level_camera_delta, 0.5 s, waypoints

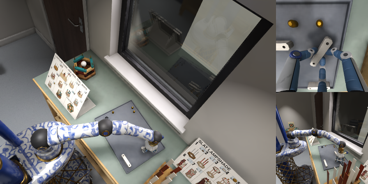R 286 1397 426, 0 100 1, 6 1 -100, 22, tips 0 -22 146, 15 10 145, -15 10 145. Base. Camera 1423, 13 83 54, 99 -15 0

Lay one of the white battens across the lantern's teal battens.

R500492500500500500485t500507497i498497499m503496498 B500500500
